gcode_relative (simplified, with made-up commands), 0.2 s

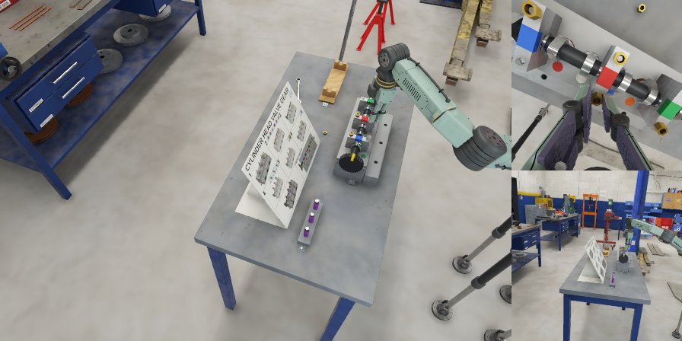R 741 128 179, 0 0 -100, 67 -74 -1, 13. Base. Camera 499 1117 1107, 38 -47 -80, -80 -60 -3

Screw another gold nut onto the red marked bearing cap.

G91 G1 X0.0 Y0.0 Z0.0 A-0.1 B-0.1 C-6.1 S6.8
